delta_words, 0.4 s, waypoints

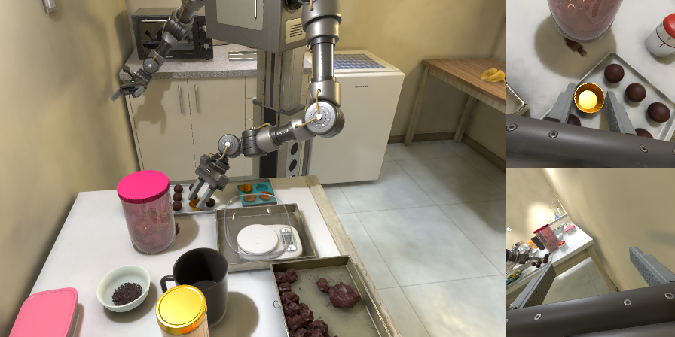R -577 556 1459, -12 7 -99, -96 23 14, 110. L -178 677 851, -53 72 -45, -65 0 76, 44. Base. Camera 711, 1 54 84, 100 -1 0

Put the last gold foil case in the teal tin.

R right 0 L right 11 up 20 away 5 tipaway 0 close 1 B500500500
